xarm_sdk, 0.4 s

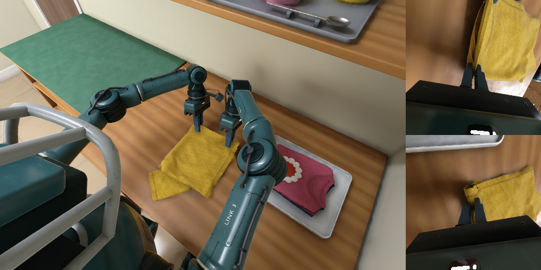R 534 -90 840, -34 -9 -94, -94 6 34, 8. L 541 45 839, -34 -22 -91, -94 6 34, 7. Base. Camera 105 -229 1492, 51 30 -81, 49 -87 -1
right.set_servo_cartesian([533.6, -90.3, 839.9, 160.2, -5.9, -91.8])
right.set_gripper_position(64)
left.set_servo_cartesian([540.9, 44.8, 839.4, 159.9, -13.2, -89.2])
left.set_gripper_position(53)
base.move(0.0, 0.0, 0.0)

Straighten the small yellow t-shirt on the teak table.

right.set_servo_cartesian([535.8, -89.9, 837.9, 160.3, -6.0, -91.8])
right.set_gripper_position(60)
left.set_servo_cartesian([543.3, 44.7, 837.4, 159.9, -13.1, -89.2])
left.set_gripper_position(31)
